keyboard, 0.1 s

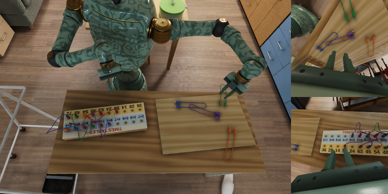R -127 768 438, 22 79 -57, -93 -1 -38, 25. L 456 774 426, -25 95 -17, 55 0 -83, 25. Base. Camera 1849, 4 89 46, 100 -4 0

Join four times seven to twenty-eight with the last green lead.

R> d15 s2 i1 q1 L> d19 f11 w5 k2 q7 j2
